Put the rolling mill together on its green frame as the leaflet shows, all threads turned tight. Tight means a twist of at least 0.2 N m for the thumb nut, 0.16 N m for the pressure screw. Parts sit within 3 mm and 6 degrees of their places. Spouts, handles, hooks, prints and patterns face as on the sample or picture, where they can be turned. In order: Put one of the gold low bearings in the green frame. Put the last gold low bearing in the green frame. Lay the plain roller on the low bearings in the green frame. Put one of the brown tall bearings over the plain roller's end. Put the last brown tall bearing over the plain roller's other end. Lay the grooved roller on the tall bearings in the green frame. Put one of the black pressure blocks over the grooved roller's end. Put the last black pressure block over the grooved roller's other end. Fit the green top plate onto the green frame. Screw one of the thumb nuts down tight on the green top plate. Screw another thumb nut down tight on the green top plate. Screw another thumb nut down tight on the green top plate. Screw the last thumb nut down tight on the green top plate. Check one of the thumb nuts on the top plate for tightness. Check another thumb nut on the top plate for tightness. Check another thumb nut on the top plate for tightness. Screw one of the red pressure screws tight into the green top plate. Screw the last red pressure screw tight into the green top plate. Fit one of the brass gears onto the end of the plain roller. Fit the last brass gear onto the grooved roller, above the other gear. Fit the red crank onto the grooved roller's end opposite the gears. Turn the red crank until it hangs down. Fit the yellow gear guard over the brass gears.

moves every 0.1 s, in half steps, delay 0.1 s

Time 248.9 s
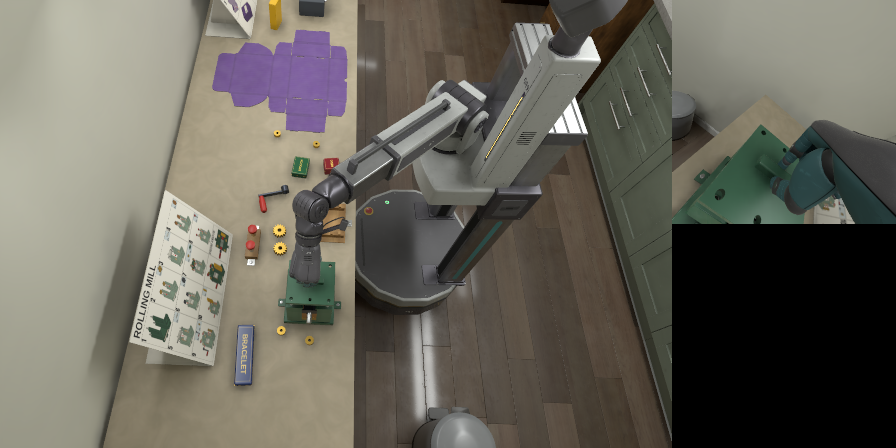C562 R500788365498600502494501400000t516535621i516559622m507533570r492528564l483531556e518741409

R499500504
R499502504498498501500
R499504503
R499506503
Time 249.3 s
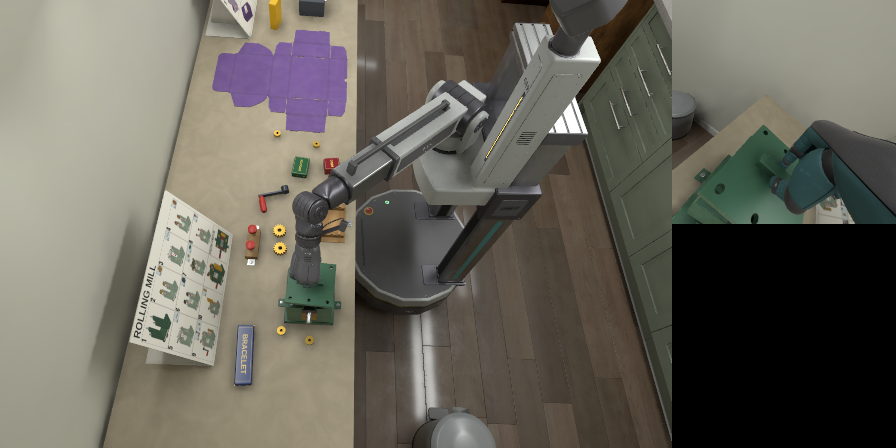C562 R500790365498600501495501400000t517535621i516559622m507533570r492528564l483531556e517743409

R499510503
R499518503
R499522503
R498528501
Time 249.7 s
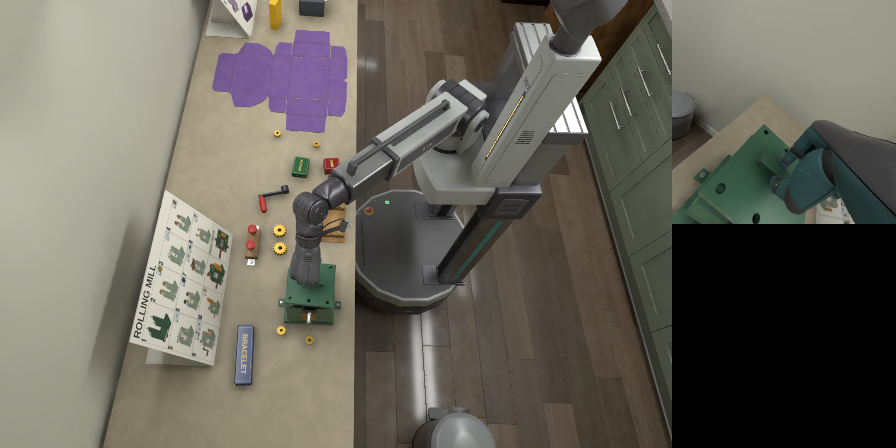C562 R500791365498600500495500400000t516535621i516559622m507533570r492528564l483531556e517744409

R498530501t504535480i507464482
R498532501
R496534501
R496494499500500500500
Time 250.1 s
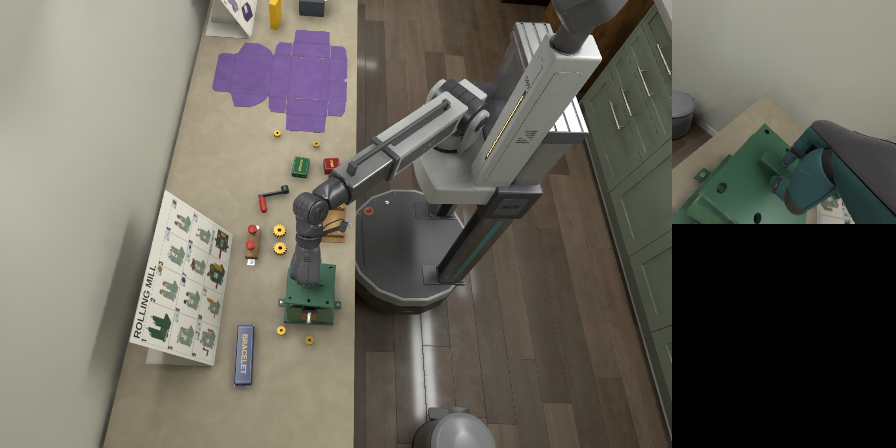C562 R500791365498600500495500400000t517536620i516560622m507533570r492528564l483531556e517745409

hold
hold
hold
hold
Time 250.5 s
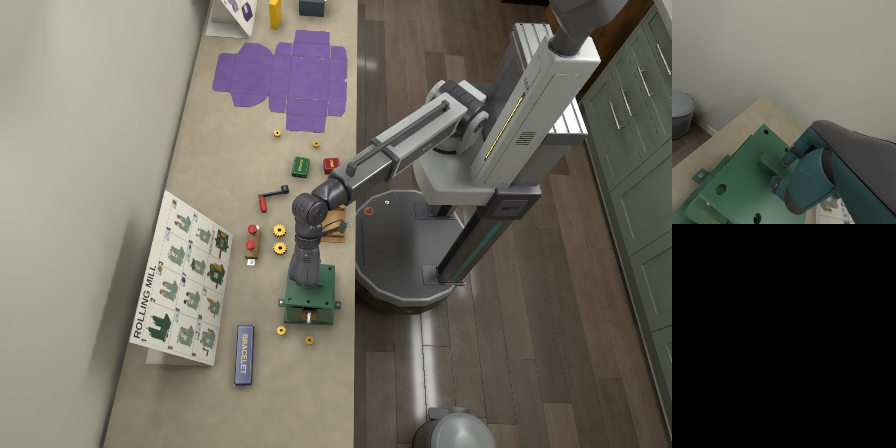C562 R500791364498600500495500400000t516536621i516560622m507533570r492528564l483531556e517744409

R499496504
R499494503
R499492503
R499490504500498500500
R499488504500496500500
R499486504500494500500
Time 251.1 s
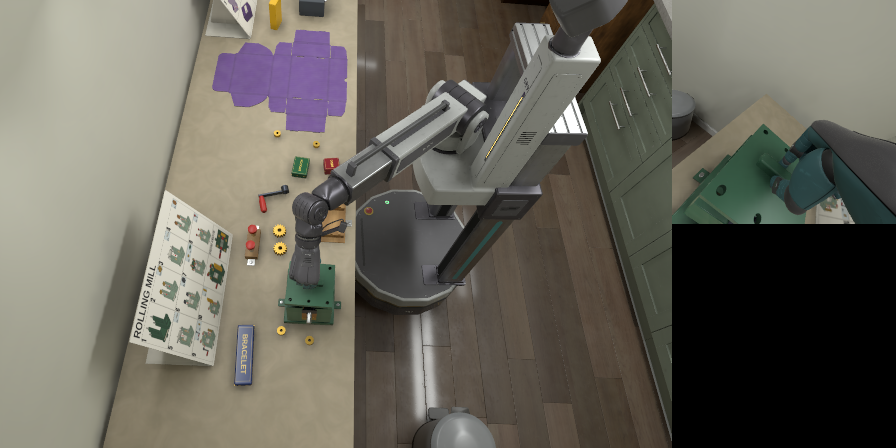C562 R500791365498600500495500400000t516536621i516560622m507533570r492528564l483531556e517744409

R501486504
R501486504497496499500
R501488504497496499500t505536479
R499488504500496500500
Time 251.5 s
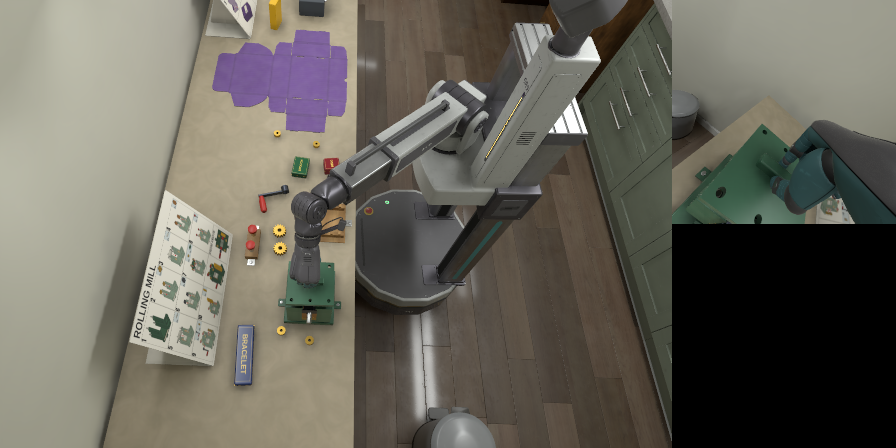C562 R500790365498600500499500400000t516535621i517560622m507533570r492528564l483531556e517743410

hold
hold
hold
hold
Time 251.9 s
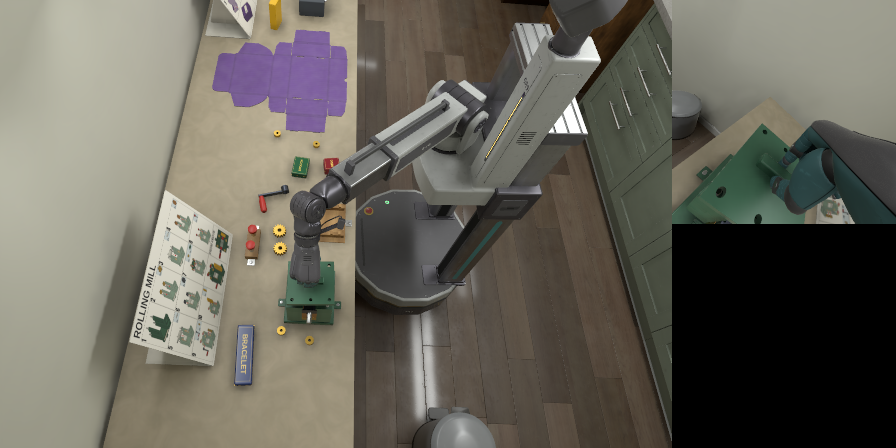C562 R500790365498600500501500400000t516535621i517560622m507533570r492528564l483531556e516743410

hold
hold
hold
R499492503
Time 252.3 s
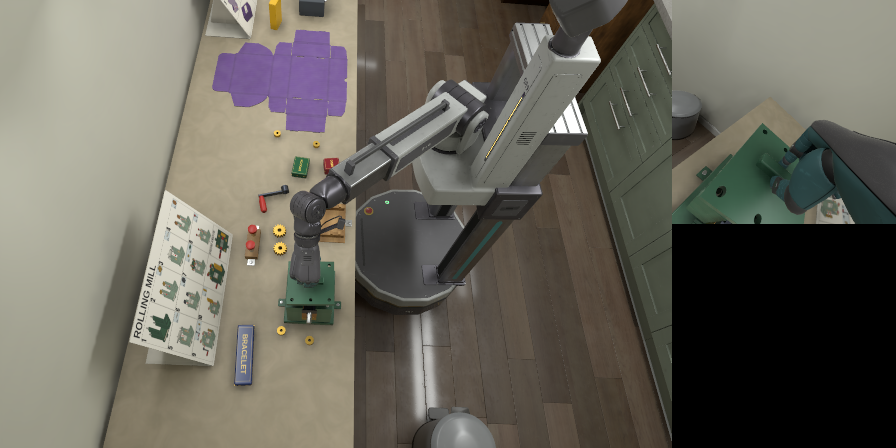C562 R500790365498600500501500400000t516535621i517560622m507533570r492528564l483531556e516743410

hold
R499490503
hold
hold
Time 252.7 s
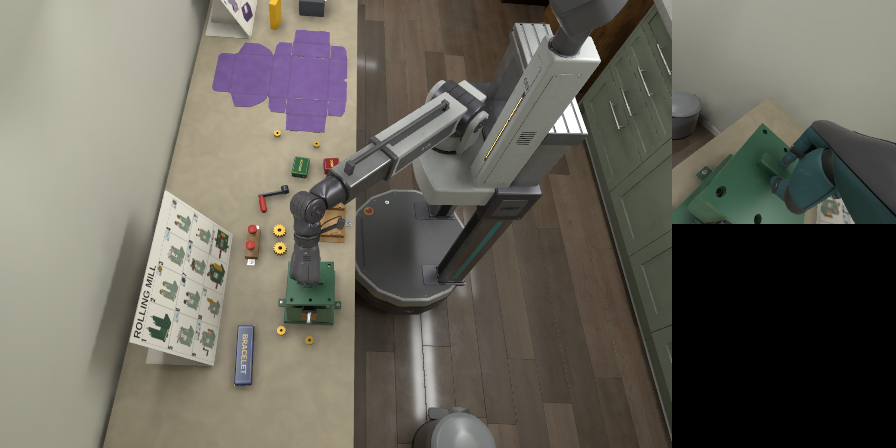C562 R500790365498600500501500400000t516535621i517560622m507533570r492528564l483531556e516743410

hold
hold
R499490503500502500500
Rt506536478i507465482
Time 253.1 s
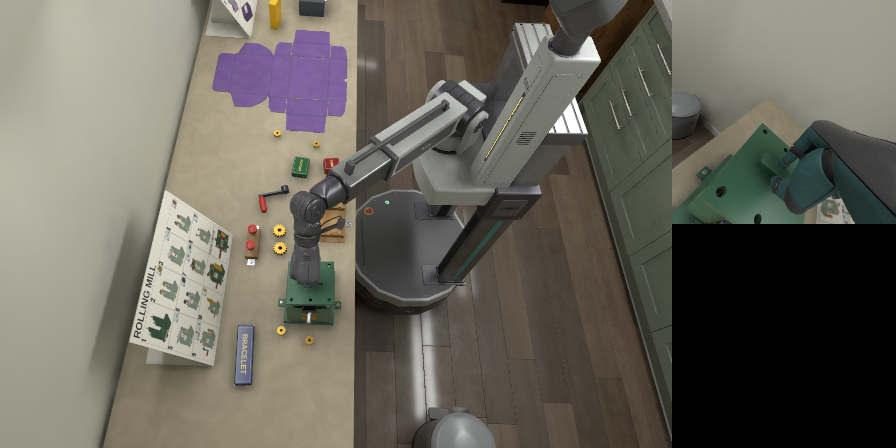C562 R500790365498600500501500400000t516535621i517560622m507533570r492528564l483531556e516743410

R501490502499502503500
R500490500499502503500
R501490502499502503500
R499492503501502502500
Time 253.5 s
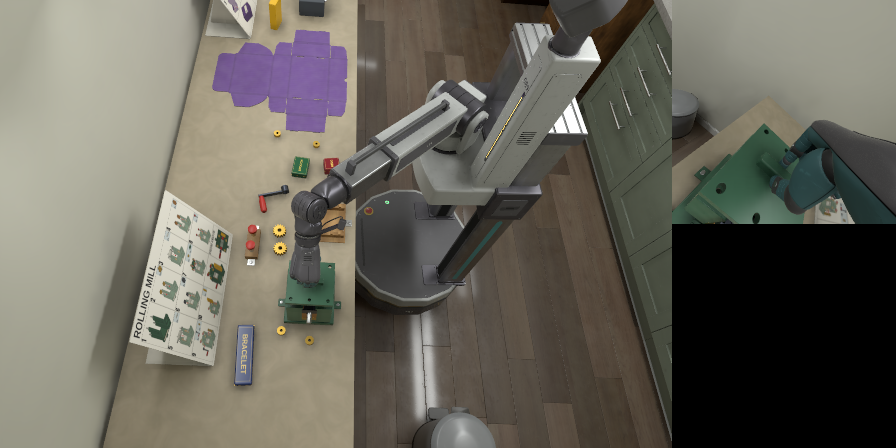C562 R500790365497600500499500400000t517535621i516560622m507533570r492528564l483531556e517743410

R499492503501502502500
hold
R501490502498502501500
hold
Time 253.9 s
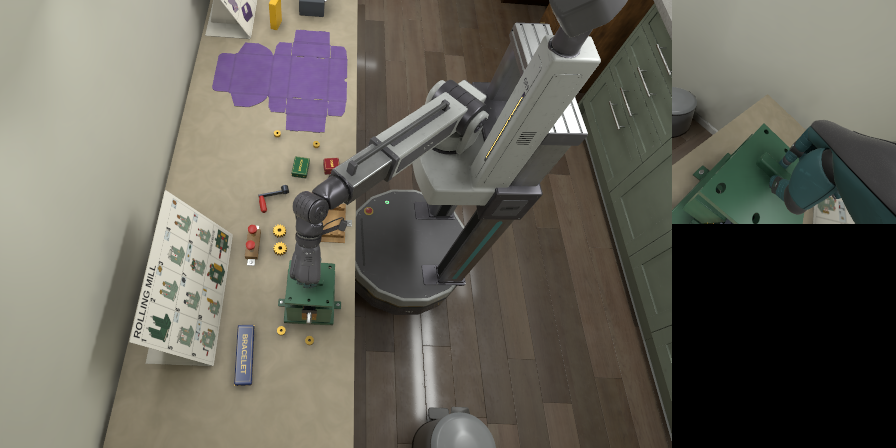C562 R500790365496600500498500400000t517535621i516560622m507533570r492528564l483531556e518743410

hold
R499492503
R499494503
R499496503
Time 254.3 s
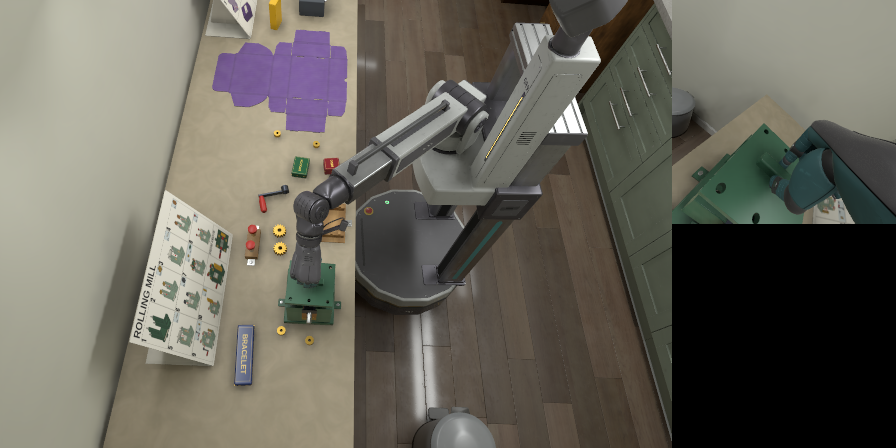C562 R500790365495600500497499400000t517535621i516560622m507533570r492528564l483531556e518743410

R501496502
R501498502
hold
R499498503
hold
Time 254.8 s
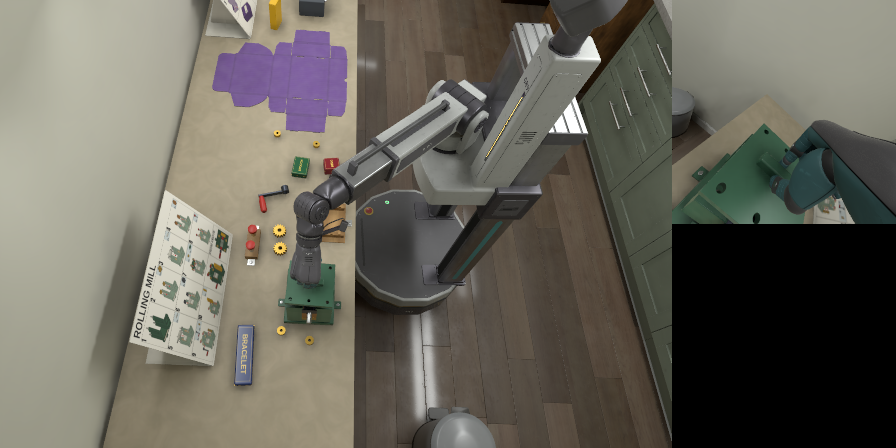C562 R500791365495600499497499400000t517536621i516560622m507533570r492528564l483531556e518744410

hold
hold
R499498503
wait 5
R499498503500498500500
R499496503500496500500
hold
R497496503500498500500
